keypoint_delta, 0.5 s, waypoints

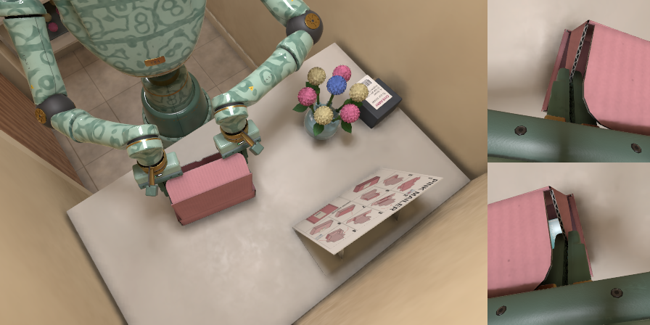R -214 953 279, 10 96 -27, -94 0 -35, 2. L -14 952 365, 13 96 -25, -89 0 -46, 2. Base. Camera 1148, -1 94 35, 100 1 0

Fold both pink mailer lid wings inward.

R468548573526460428535461431 L468548573533462433525463429
